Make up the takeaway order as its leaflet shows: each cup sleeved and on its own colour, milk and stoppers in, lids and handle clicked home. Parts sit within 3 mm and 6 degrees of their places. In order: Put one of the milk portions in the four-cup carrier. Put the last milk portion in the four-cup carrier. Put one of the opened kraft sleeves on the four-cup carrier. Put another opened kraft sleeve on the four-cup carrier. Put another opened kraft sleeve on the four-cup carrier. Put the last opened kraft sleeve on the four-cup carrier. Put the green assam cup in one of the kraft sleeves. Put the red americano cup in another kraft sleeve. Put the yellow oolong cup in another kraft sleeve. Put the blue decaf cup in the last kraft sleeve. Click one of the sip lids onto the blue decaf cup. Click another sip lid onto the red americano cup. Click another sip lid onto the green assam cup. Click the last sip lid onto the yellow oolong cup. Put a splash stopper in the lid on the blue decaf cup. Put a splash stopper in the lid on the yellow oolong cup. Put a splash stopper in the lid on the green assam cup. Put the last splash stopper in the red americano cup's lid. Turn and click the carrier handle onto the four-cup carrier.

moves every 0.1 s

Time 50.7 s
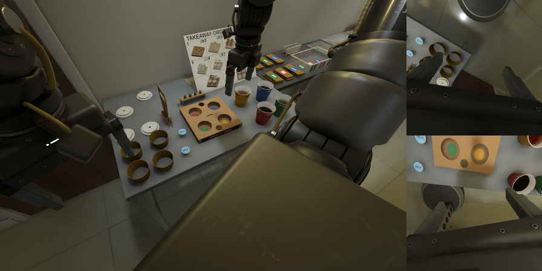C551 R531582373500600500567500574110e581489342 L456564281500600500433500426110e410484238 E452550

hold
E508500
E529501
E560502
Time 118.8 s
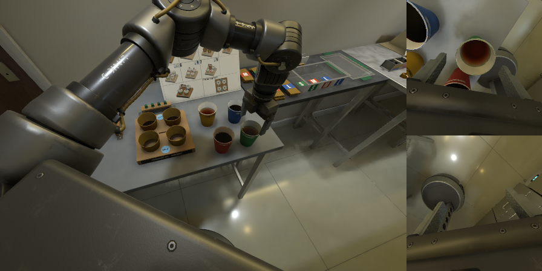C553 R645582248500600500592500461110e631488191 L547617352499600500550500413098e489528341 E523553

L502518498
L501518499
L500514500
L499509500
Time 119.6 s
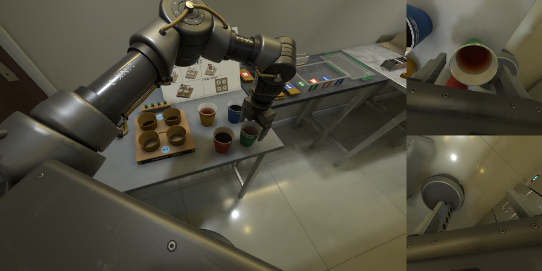C553 R645582248500600500592500461110e631488191 L547625352499600500550500413098e490534342 E523553

L500500500500500500497
hold
hold
hold
L499500500500500500497
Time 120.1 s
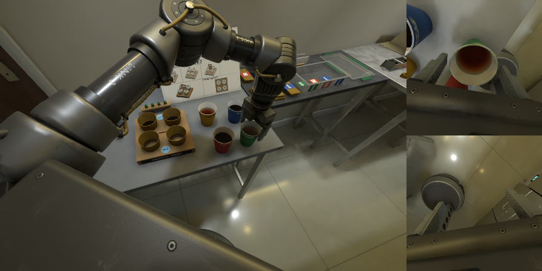C553 R645582248500600500592500461110e631488191 L547625352499600500550500413092e490534342 E523553

hold
L500499501500500500497
hold
L500500500500500500497
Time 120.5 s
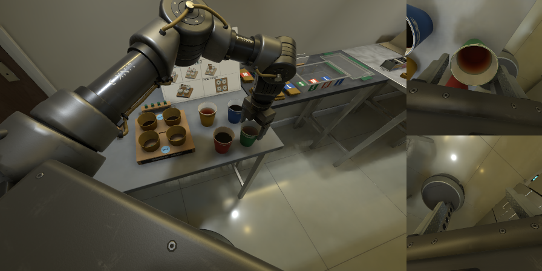C553 R645582248500600500592500461110e631488191 L547624352499600500550500413086e490534342 E523553

hold
L499500500500500500497
hold
L500500500500500500497
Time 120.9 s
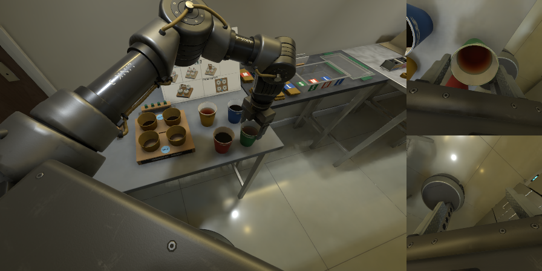C553 R645582248500600500592500461110e631488191 L547625352499600500550500413080e490534342 E523553

hold
L500500500500500500497
hold
L500498500
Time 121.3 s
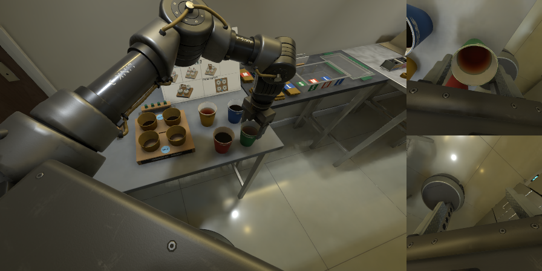C553 R645582248500600500592500461110e631488191 L547625352499600500550500413078e490534342 E523553

L500493500500500500497
L499485499
L498476499
L497467499
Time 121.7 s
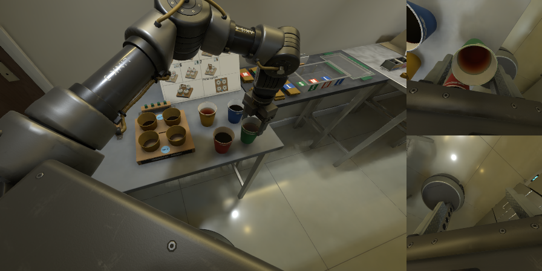C553 R645582248500600500592500461110e631488191 L547617352499600500550500413077e489530341 E523553

L495459500500500500497e492464493
L490455499e488461493
L481455498500500500500e477463497
L470462497e467463500
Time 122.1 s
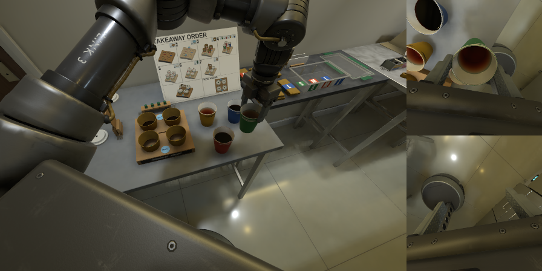C553 R645582248500600500592500461110e631488191 L540599351500600500549500413076e483515339 E523553

L457477496e457471505
L449490495e450484511
L446498495e448493513
L445499496e446495511
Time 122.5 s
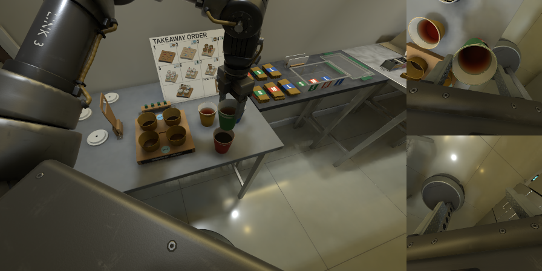C553 R645582248500600500592500461110e631489191 L519595349500600500550500413076e463506343 E523553

L445500495e447496507
L445500494e447497504
L445501494e447499501
L445502494
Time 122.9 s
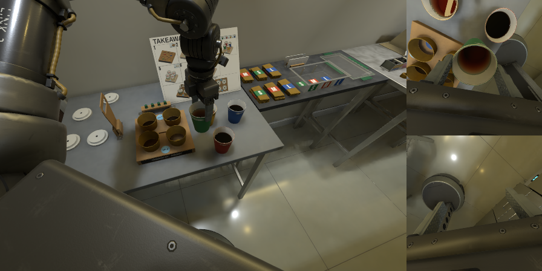C553 R645582248500600500592500461110e631488191 L496595347500600500549500413076e441505345 E523553

L445503495
L446503495
L446504495
L446504494500501500500e448507487
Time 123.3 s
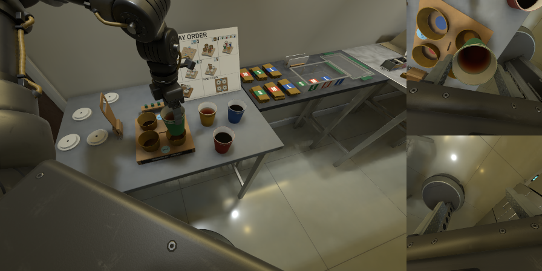C553 R645582248500600500592500461110e631488191 L473597345500600500549500413076e418508343 E523553

L448503494
L453503495
L460506496
L468509497
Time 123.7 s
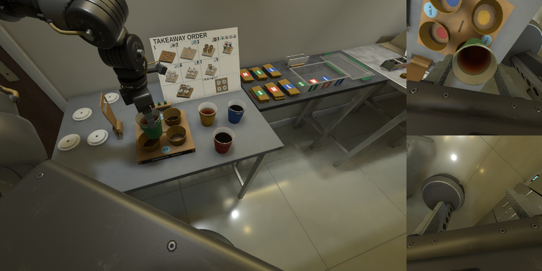C553 R645582248500600500592500461110e632489191 L454599343500600500549500413076e397513337 E523553

L477508498
L486506499
L493503499
hold
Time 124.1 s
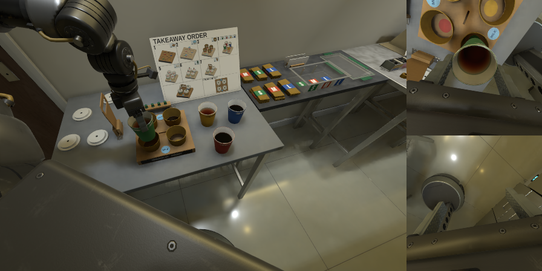C553 R645582248500600500592500461110e631489191 L449602343500600500549500413076e391517334 E523553

hold
hold
hold
L500514500
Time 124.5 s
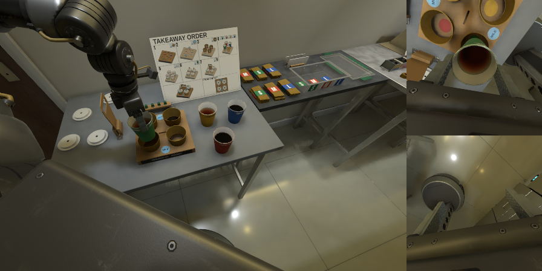C553 R645582248500600500592500461110e631489191 L449602343500600500549500413076e391517334 E523553

L500529499e505512508
L499538499
L499538500
L500531500
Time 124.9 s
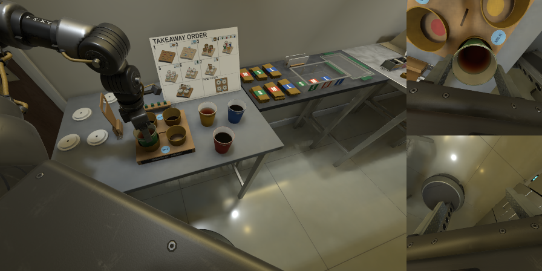C553 R645582248500600500592500461110e631488191 L448618343500600500549500413076e393524338 E523553

L500522499
L500513499
L500507500
L500503500
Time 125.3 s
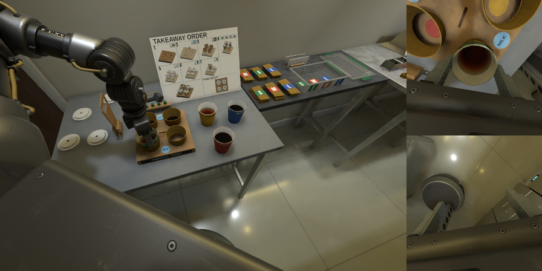C553 R645582248500600500592500461110e631488191 L448624343500600500549500413076e394529340 E523553

hold
hold
L500500500500500500523
hold
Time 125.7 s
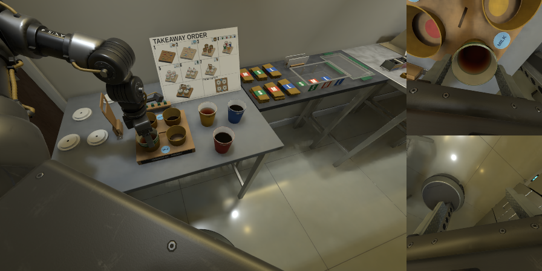C553 R645582248500600500592500461110e631488191 L448624343500600500549500413088e393529340 E523553

hold
hold
L501494499
L502483499
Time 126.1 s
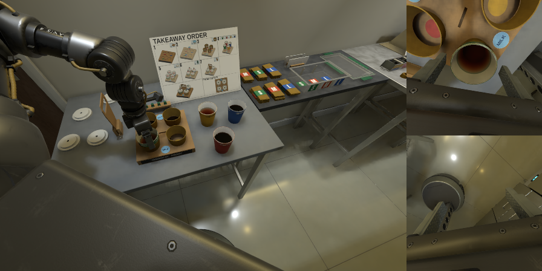C553 R645582248500600500592500461110e631488191 L449622342500600500549500413099e394529340 E523553

L512475500500497500500
L528474501500494500500e527474507
L543481502500491501500
L552489502500489501500
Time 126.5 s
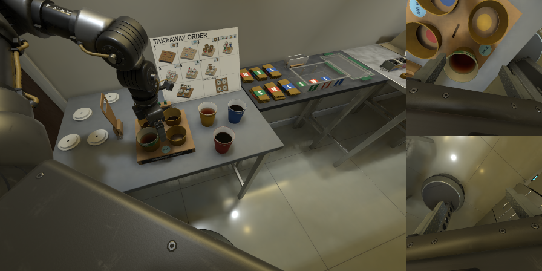C553 R645582248500600500592500461110e631488191 L462613343499600500558501418099e404519343 E523553

L556496501499488500500
L556497502500488499500
L555497501500488499500
L555497501500489499500e556494506
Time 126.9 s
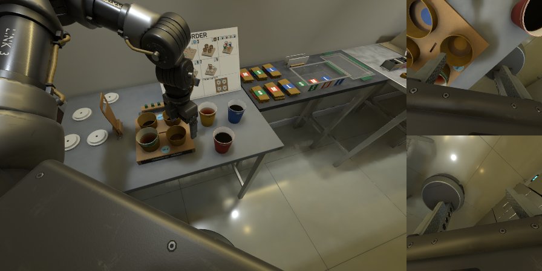C553 R645582248500600500592500461110e631488191 L486611343499600500571500430099e428517349 E523553

L557498501500489500500
L557500501500488500500
L554503501500488500500
L549505502501490499500
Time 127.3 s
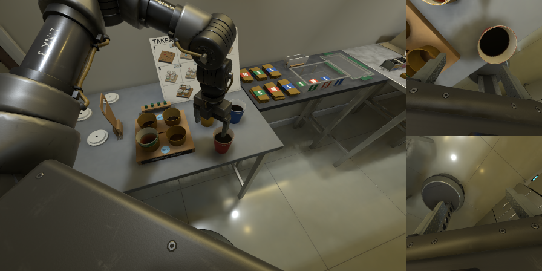C553 R645582248500600500592500461110e631489191 L510612344499600500582501443099e452517350 E523553

L538508501501492499500
L526509500500494499500
L514507500
L506503501
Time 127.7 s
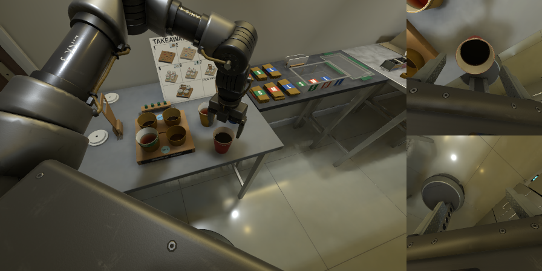C553 R645582248500600500592500461110e631489191 L520615344499600500586500449099e463521349 E523553

hold
L499500500
hold
L500504499
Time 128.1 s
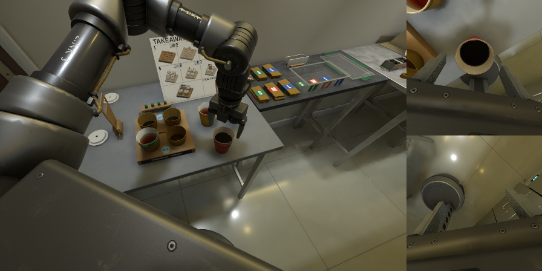C553 R645582248500600500592500461110e631489191 L520615344500600500586500449099e464521349 E523553

L500512498
L499517498
L499518500
L499516500e504508501
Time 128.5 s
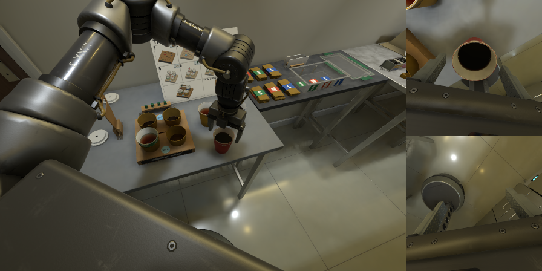C553 R645582248500600500592500461110e631489191 L520622344500600499586500449099e465525350 E523553

L500511500
L500506500
hold
hold
L500500500
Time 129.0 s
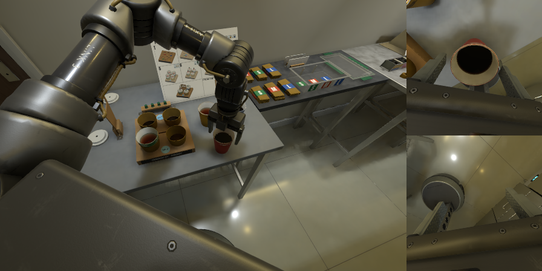C553 R645582248500600500592500461110e631488191 L520625344500600500586500449099e466526350 E523553

hold
hold
L500500500500500500497
hold
hold
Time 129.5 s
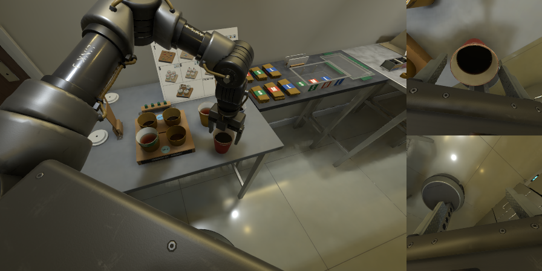C553 R645582248500600500592500461110e631488191 L520625344500600500586500449096e466527350 E523553

L499500500500500500497
hold
L500500500500500500497
hold
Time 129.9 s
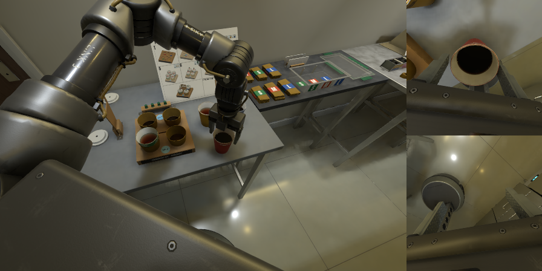C553 R645582248500600500592500461110e631488191 L520625344500600500586500449090e466527350 E523553

L500500500500500500497
hold
L500500500500500500497
hold
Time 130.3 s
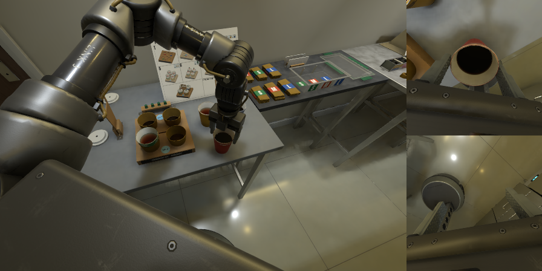C553 R645582248500600500592500461110e631488191 L520625344500600500586500449084e466527350 E523553

L500500500500500500497
hold
L499500500500500500497
hold
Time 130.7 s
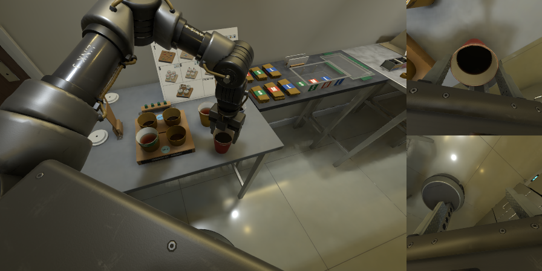C553 R645582248500600500592500461110e631488191 L520625344500600500586500449079e466527350 E523553

hold
L500500500500499500497
hold
L500499500
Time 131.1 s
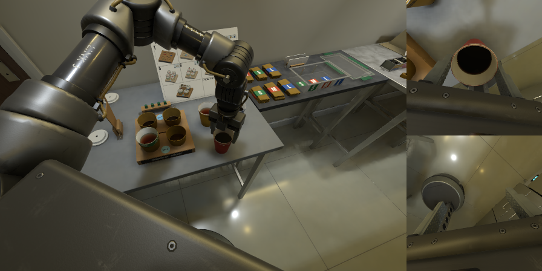C553 R645582248500600500592500461110e631488191 L520625344500600500586500449077e466527350 E523553

L499493500500501500497
L497486501
L492478502
L487472503
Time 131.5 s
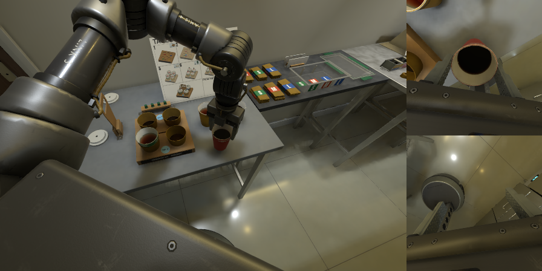C553 R645582248500600500592500461110e631488191 L517618344500600500586500449076e463523350 E523553

L478470506
L470470509
L464469512
L460470512
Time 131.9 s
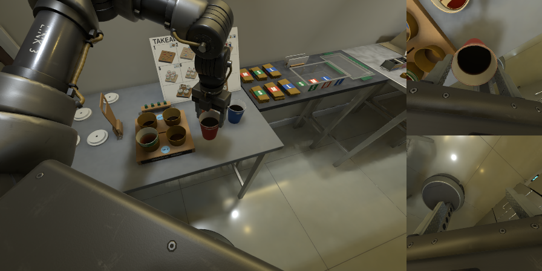C553 R645582248500600500592500461110e631489191 L504605348500600500586500449076e449515349 E523553

L457474512500499500497e456482492
L455479513e455485491
L453484514500500501500
L452489515
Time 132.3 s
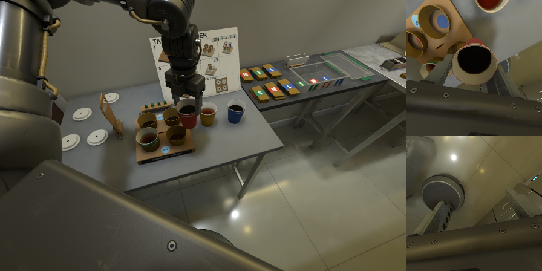C553 R645582248500600500592500461110e631488191 L485597354500600500586500449075e429509346 E523553

L451492515
L451492515
L451493515
L451496515e460504486
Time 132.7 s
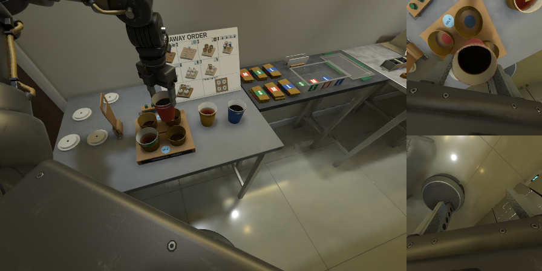C553 R645582248500600500592500461110e631489191 L464594361500600500586500449075e410510342 E523553

L454498514e466499484
L457499513e472496483
L464502511e478502488
L471505508e481507492
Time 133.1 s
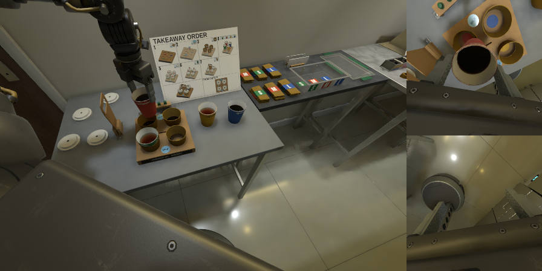C553 R645582248500600500592500461110e631488191 L447595366500600500586500449075e397511335 E523553

L480506506e486507495
L486506504e492505497
L493503502
hold
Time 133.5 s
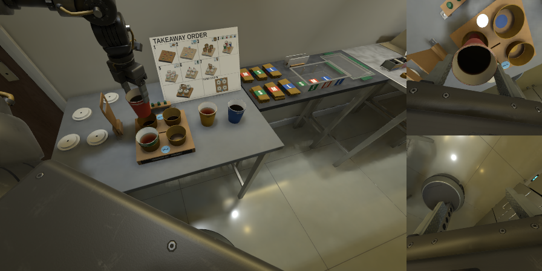C553 R645582248500600500592500461110e631488191 L442597368500600500586500449075e393513334 E523553

hold
hold
hold
hold
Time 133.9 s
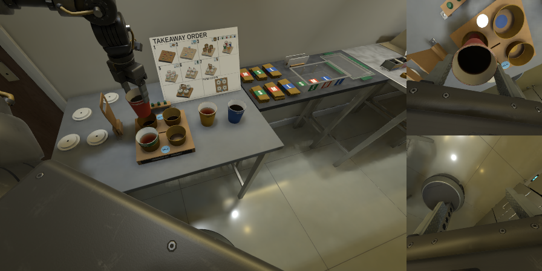C553 R645582248500600500592500461110e631488191 L442597368499600500586500449075e393513334 E523553

L500523500
L501546500
L500552500
L499544501e498529510
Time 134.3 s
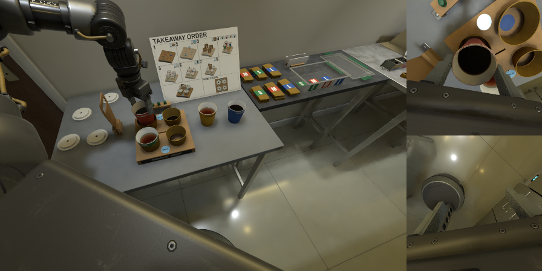C553 R645582248500600500592500461110e631488190 L442614368499600500586501449075e394521338 E523553

L499532500
L500521499
L501512499
L501508499
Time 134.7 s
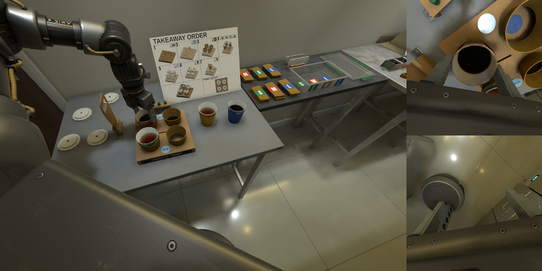C553 R645582248500600500592500461110e631488191 L442623368499600500586501449075e394528340 E523553

L500504500
hold
hold
hold
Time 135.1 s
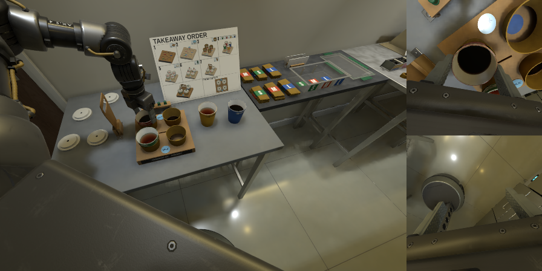C553 R645582248500600500592500461110e631488191 L442624368500600500586500449075e394529340 E523553

L500500500500500500523
hold
hold
hold
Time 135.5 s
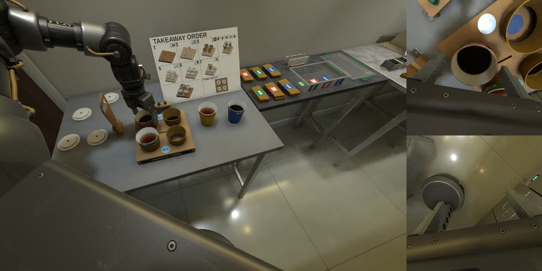C553 R645582248500600500592500461110e631488191 L442624368500600500586500449098e394529340 E523553

hold
hold
L501494500
L502484500
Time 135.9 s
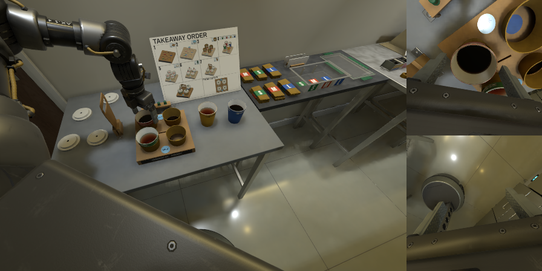C553 R645582248500600500592500461110e631488191 L442622368500600500586500449098e394528340 E523553

L510477502
L524474504
L538479507
L547488509
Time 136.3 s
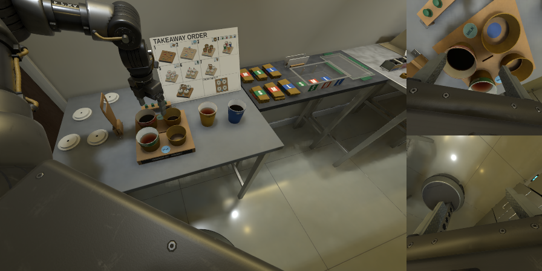C553 R645582248500600500592500461110e631488191 L454613370500600500586500449098e401523343 E523553

L550496510e547491517
L550497510e548493515
L550497509e547495512
L550498509
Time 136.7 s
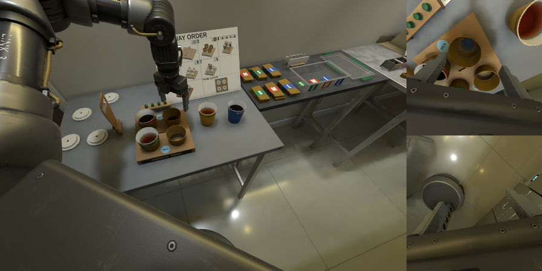C553 R645582248500600500592500461110e631488191 L475611374499600500586500449098e421519349 E523553

L551498510
L551500510
L549502509
L543506508
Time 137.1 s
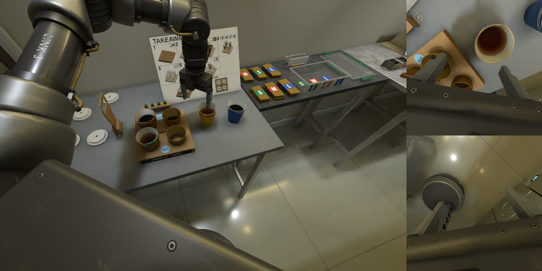C553 R645582248500600500592500461110e631488191 L496612378499600499586500449098e442521352 E523553

L535508507
L524508505
L513506503
L505503501
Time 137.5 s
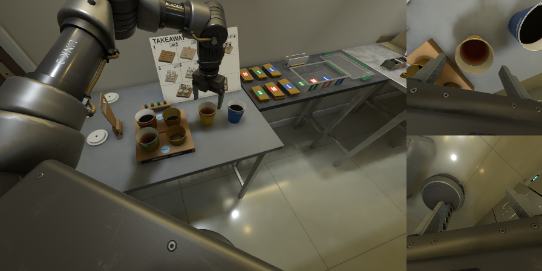C553 R645582248500600500592500461110e631488191 L505615380499600499586500449098e454524352 E523553

hold
L500500500
hold
L500504499
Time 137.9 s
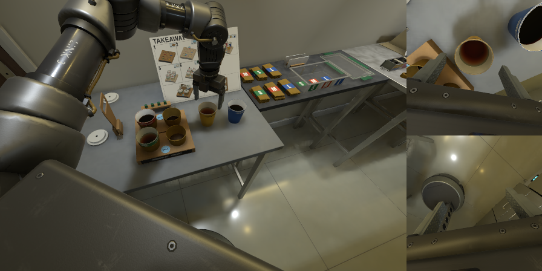C553 R645582248500600500592500461110e631488191 L506615380500600500586500449098e455524352 E523553

L499511498
L498517498
L498519499
L499516500
